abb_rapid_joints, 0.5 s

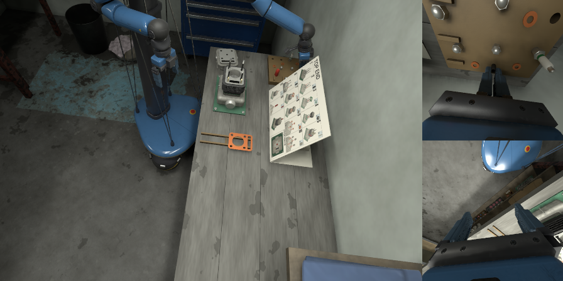R joints 3 -40 143 0 -98 -3, 218 -222 192, 10 0 -99, 0 100 0, 94. L joints 18 31 43 -3 -59 13, 619 401 49, 23 13 -97, -49 87 0, 10. Torso joints 835. Base. Camera 799 -807 1046, -25 45 -86, 80 59 8
T_ROB_R: MoveAbsJ [3.1,-39.6,143.2,0.3,-97.7,-3.0], vmax, fine, tool0;
T_ROB_R: g_MoveTo 94.0;
T_ROB_L: MoveAbsJ [17.8,30.8,43.4,-3.5,-59.4,13.1], vmax, fine, tool0;
T_ROB_L: g_MoveTo 9.8;
Set_torso [835.2];
Set_base [0.0,0.0,0.0];

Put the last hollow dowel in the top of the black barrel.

T_ROB_R: MoveAbsJ [3.3,-39.7,143.2,0.4,-97.6,-3.2], vmax, fine, tool0;
T_ROB_L: MoveAbsJ [17.5,26.0,63.4,-6.2,-75.5,25.0], vmax, fine, tool0;
T_ROB_L: g_MoveTo 0.0;
Set_base [0.1,-0.1,0.0];
